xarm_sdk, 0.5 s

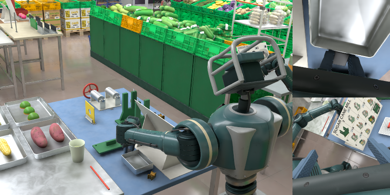R 266 -220 1322, 47 63 -62, 58 -75 -33, 110. L 606 152 882, 18 0 -98, 0 100 0, 28. Base. Camera -675 911 1861, 76 -51 -40, -55 -84 3
right.set_servo_cartesian([265.8, -220.1, 1322.2, -151.7, -45.5, 16.7])
right.set_gripper_position(850)
left.set_servo_cartesian([606.2, 152.0, 882.3, 179.9, 10.5, -179.9])
left.set_gripper_position(214)
base.move(0.0, 0.0, 0.0)

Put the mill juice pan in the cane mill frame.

right.set_servo_cartesian([265.2, -220.2, 1322.3, -151.7, -45.6, 16.7])
left.set_servo_cartesian([605.8, 151.5, 896.8, 179.9, 10.4, -179.8])
left.set_gripper_position(0)
base.move(-0.2, 0.1, 0.0)
